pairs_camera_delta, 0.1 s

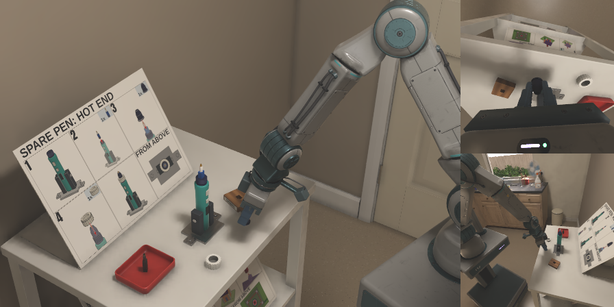R 34 144 1649, -32 68 65, -31 58 -76, 20. Camera 1151, 0 -80 -60

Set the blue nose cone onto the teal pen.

position x=+1 y=-43 z=-34 rotation rx=-0.1 ry=+0.0 rz=-0.1 grip=-20
